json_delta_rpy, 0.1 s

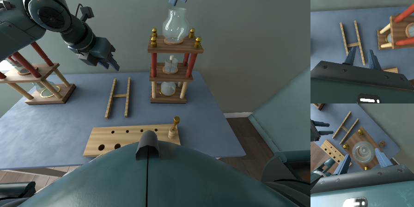R 534 -97 400, 19 29 -94, 83 -56 0, 74. L 478 146 220, 47 -18 -86, -34 -94 0, 36. Base. Head -3 50. Camera 106 -4 432, 64 -3 -77, -5 -100 0

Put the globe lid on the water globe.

{"right": {"position": {"x": 0.0, "y": -8.4, "z": 8.9}}}
